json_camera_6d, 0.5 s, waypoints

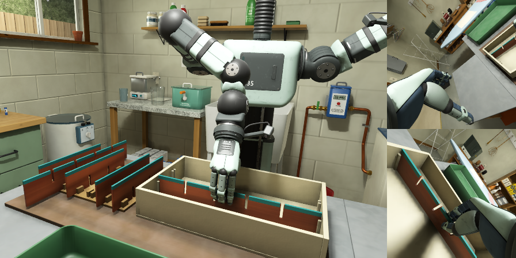R 70 140 552, -4 97 23, -26 22 -94, 3, tips 13 29 105, 18 45 106, 3 45 105, -11 41 103. L 457 -105 555, -3 97 25, 16 -24 96, 81, tips 13 10 103, 18 -89 104, 3 -89 105, -11 -90 102. Base. Camera 334, 3 -97 -25
{"right": {"position": [0.070, 0.140, 0.552], "rotation": [0.966, 0.092, -0.241, -0.256, 0.215, -0.942], "gripper": 0.003, "thumb": [0.013, 0.029, 0.105], "index": [0.018, 0.045, 0.106], "middle": [0.003, 0.045, 0.105], "ring": [-0.011, 0.041, 0.103]}, "left": {"position": [0.457, -0.105, 0.555], "rotation": [-0.987, -0.073, 0.142, 0.156, -0.244, 0.957], "gripper": 0.081, "thumb": [0.013, 0.010, 0.103], "index": [0.018, -0.089, 0.104], "middle": [0.003, -0.089, 0.105], "ring": [-0.011, -0.090, 0.102]}, "base": [0.000, 0.000, 0.000]}

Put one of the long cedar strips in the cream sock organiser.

{"right": {"position": [0.070, 0.140, 0.552], "rotation": [0.966, 0.092, -0.241, -0.256, 0.216, -0.942], "gripper": 0.018, "thumb": [0.013, 0.023, 0.104], "index": [0.018, 0.057, 0.106], "middle": [0.003, 0.053, 0.105], "ring": [-0.011, 0.049, 0.103]}, "left": {"position": [0.457, -0.105, 0.555], "rotation": [-0.987, -0.072, 0.143, 0.156, -0.244, 0.957], "gripper": 0.081, "thumb": [0.013, 0.010, 0.103], "index": [0.018, -0.089, 0.104], "middle": [0.003, -0.089, 0.105], "ring": [-0.011, -0.090, 0.102]}, "base": [0.000, 0.000, 0.000]}
